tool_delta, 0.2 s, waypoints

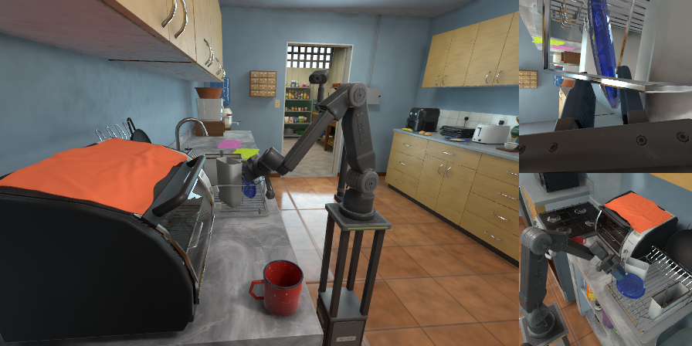R -27 292 856, -38 55 74, -78 24 -58, 27. Camera 1353, 1 32 95, 100 -2 0

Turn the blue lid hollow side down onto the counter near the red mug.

R500501506500500500473
